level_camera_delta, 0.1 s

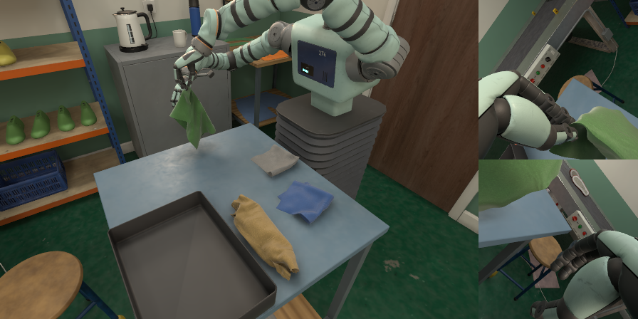R -233 475 989, -10 98 -15, -54 -18 -82, 38, tips 13 14 104, 17 65 105, 4 65 105. L -172 324 815, -5 100 -2, 94 5 33, 0, tips 13 -31 105, 18 -41 105, 5 -40 105. Base. Camera 576, -1 60 80, 100 1 0

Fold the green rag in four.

R500500500500500500501t500499500m500500500 Lt503467483i497520489m500509495 B500500500
